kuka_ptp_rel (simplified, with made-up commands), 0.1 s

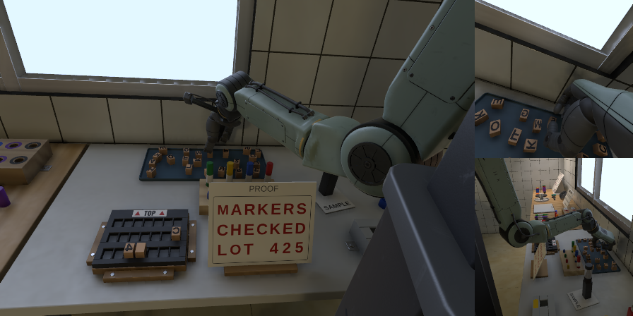R joints -50 5 87 -18 -57 52, 460 407 39, -4 24 -97, 99 12 -1, 9, tips 22 36 129, 23 77 131, 8 52 90, -13 48 80. Torso joints 730. Base. Camera -239 199 470, 83 14 -54, 22 -97 8

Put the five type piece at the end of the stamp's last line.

PTP_REL {A1 0.30, A2 0.22, A3 -1.25, A4 -0.01, A5 1.06, A6 0.04}
